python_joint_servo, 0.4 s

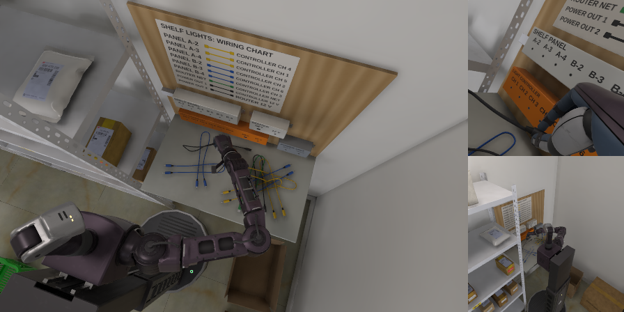R joints 65 69 -77 105 98 -21 -8, 527 -182 998, 21 41 -89, 78 48 41, 0, tips 13 31 104, 13 48 105, 5 38 53, -9 36 47, -18 35 42. Torso joints 697. Base. Camera 174 -373 1977, 31 10 -94, 31 -95 1
arm.servo_j([1.130, 1.197, -1.341, 1.838, 1.713, -0.374, -0.138])
arm.gripper.move(0.000)
arm.move_thumb(0.013, 0.031, 0.104)
arm.move_index(0.013, 0.048, 0.105)
arm.move_middle(0.005, 0.038, 0.053)
arm.move_ring(-0.009, 0.036, 0.047)
arm.move_little(-0.018, 0.035, 0.042)
torso.move(0.697)
base.move(0.000, 0.000, 0.000)

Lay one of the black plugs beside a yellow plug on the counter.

arm.servo_j([1.125, 1.172, -1.499, 1.662, 1.478, -0.394, 0.264])
arm.move_thumb(0.015, 0.046, 0.099)
arm.move_index(0.016, 0.033, 0.099)
arm.move_little(-0.018, 0.035, 0.043)
